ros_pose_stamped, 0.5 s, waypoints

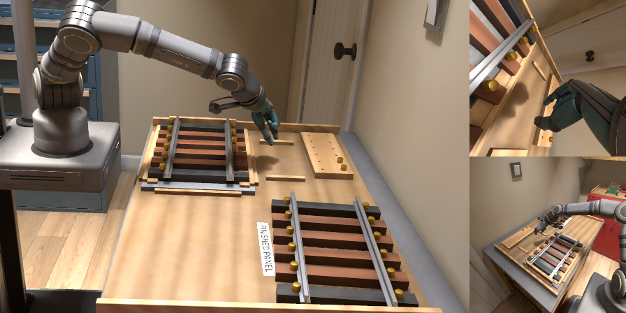R 577 -89 91, 41 -17 -90, 39 92 0, 16, tips 13 20 104, 13 59 105, 5 37 62. Base. Camera 421 -1274 578, 5 91 -41, 100 -3 6
pose: {position: {x: 0.5766, y: -0.0895, z: 0.0912}, orientation: {x: 0.194, y: 0.954, z: -0.043, w: 0.223}}
gripper: {position: 0.0156}
thumb: {thumb_x: 0.0126, thumb_y: 0.0198, thumb_z: 0.1042}
index: {index_x: 0.0133, index_y: 0.0591, index_z: 0.1052}
middle: {middle_x: 0.0055, middle_y: 0.0369, middle_z: 0.0616}
base: {forward: 0.0000, left: 0.0000, turn_left: 0.000}

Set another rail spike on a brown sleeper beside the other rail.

pose: {position: {x: 0.7300, y: -0.0849, z: 0.0803}, orientation: {x: 0.432, y: 0.872, z: -0.101, w: 0.207}}
gripper: {position: 0.0161}
thumb: {thumb_x: 0.0120, thumb_y: 0.0201, thumb_z: 0.1042}
index: {index_x: 0.0128, index_y: 0.0595, index_z: 0.1047}
middle: {middle_x: 0.0055, middle_y: 0.0369, middle_z: 0.0624}
base: {forward: 0.0000, left: 0.0002, turn_left: 0.000}
